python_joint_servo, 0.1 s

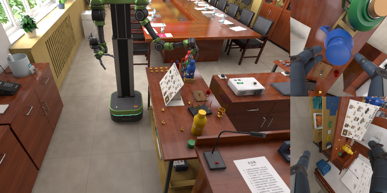R joints 5 -1 136 12 -112 -90, 459 -123 357, 25 76 -60, -28 65 70, 126, tips 0 -75 146, 12 74 147, -12 74 147. L joints 66 30 81 -28 -84 -135, 280 787 258, 1 -2 -100, -41 91 -2, 72, tips 0 45 145, 12 -45 147, -12 -44 147. Torso joints 724. Base. Camera 2099 85 1217, -78 7 -62, 8 100 1
right.servo_j([0.092, -0.024, 2.365, 0.214, -1.954, -1.568])
right.gripper.move(0.126)
right.move_thumb(0.000, -0.075, 0.146)
right.move_index(0.012, 0.074, 0.147)
right.move_middle(-0.012, 0.074, 0.147)
left.servo_j([1.151, 0.521, 1.411, -0.492, -1.459, -2.361])
left.gripper.move(0.072)
left.move_thumb(0.000, 0.045, 0.145)
left.move_index(0.012, -0.045, 0.147)
left.move_middle(-0.012, -0.044, 0.147)
torso.move(0.724)
base.move(0.000, 0.000, 0.000)

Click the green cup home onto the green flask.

right.servo_j([0.093, -0.023, 2.364, 0.214, -1.954, -1.569])
left.servo_j([1.101, 0.524, 1.525, -0.499, -1.562, -2.415])
left.gripper.move(0.081)
left.move_thumb(0.000, 0.050, 0.145)
left.move_index(0.012, -0.049, 0.147)
left.move_middle(-0.012, -0.049, 0.146)
